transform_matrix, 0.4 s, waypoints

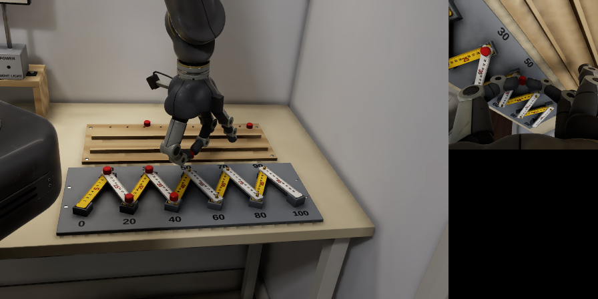R 538 -33 47, 6 -1 -100, 99 -10 6, 11, tips 0 -20 157, 30 111 168, 0 15 160, -30 110 168. Camera -144 -406 520, 79 35 -50, 45 -89 10
matrix: 0.097 0.994 0.058 0.538 0.995 -0.097 -0.008 -0.033 -0.003 0.059 -0.998 0.047; gripper: 0.011; thumb: 0.000 -0.020 0.157; index: 0.030 0.111 0.168; middle: 0.000 0.015 0.160; ring: -0.030 0.110 0.168

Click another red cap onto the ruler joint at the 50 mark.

matrix: 0.098 0.994 0.052 0.524 0.995 -0.097 -0.009 -0.040 -0.004 0.053 -0.999 0.034; gripper: 0.008; thumb: 0.000 -0.018 0.157; index: 0.030 0.112 0.167; middle: 0.000 0.013 0.159
